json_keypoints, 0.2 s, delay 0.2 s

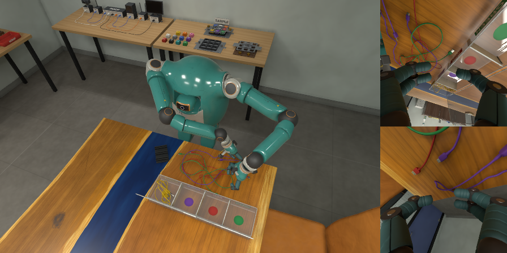R 230 356 816, -9 50 -86, -58 -73 -36, 36, tips 0 -27 130, 12 26 131, -12 26 130. L 432 355 915, 1 -38 -93, 91 40 -15, 43, tips 0 31 130, 12 -29 131, -12 -29 131. Base. Camera 1052 434 2017, -60 -28 -75, -38 93 -4
{"right": {"points": [240.2, 296.1, 919.4, 245.8, 376.4, 826.1, 213.3, 335.4, 805.7], "thumb": [0.0, -27.5, 129.5], "index": [11.5, 25.7, 130.8], "middle": [-11.5, 26.0, 130.3]}, "left": {"points": [430.4, 399.8, 1026.5, 460.4, 367.1, 910.7, 403.6, 342.3, 920.0], "thumb": [0.0, 30.6, 130.1], "index": [11.5, -29.2, 130.9], "middle": [-11.5, -29.3, 130.8]}, "base": [0.0, 0.0, 0.000]}

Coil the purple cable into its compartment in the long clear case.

{"right": {"points": [240.2, 295.9, 943.5, 245.6, 376.1, 850.1, 213.3, 335.2, 829.9], "thumb": [0.0, -27.4, 129.9], "index": [11.5, 25.8, 130.7], "middle": [-11.5, 25.4, 130.6]}, "left": {"points": [430.2, 400.0, 1026.6, 460.0, 367.2, 910.8, 403.4, 342.5, 920.0], "index": [11.5, -29.1, 131.0], "middle": [-11.5, -28.6, 130.9]}, "base": [0.0, 0.2, 0.000]}
